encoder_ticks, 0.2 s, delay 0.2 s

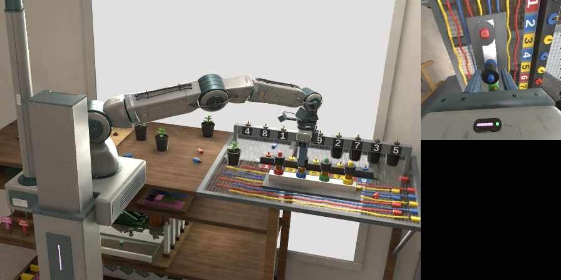R joints 69 71 23 35 -24 77 -143, 395 -633 113, -2 0 -100, 100 -2 -2, 45. Torso joints 598. Base. Camera -1423 -759 962, 89 23 -40, 26 -97 3
2828,2860,2314,2449,1779,2920,417,45,598,0,0,2048

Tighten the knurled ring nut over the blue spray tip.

2827,2863,2314,2444,1780,2922,416,21,598,0,0,2048
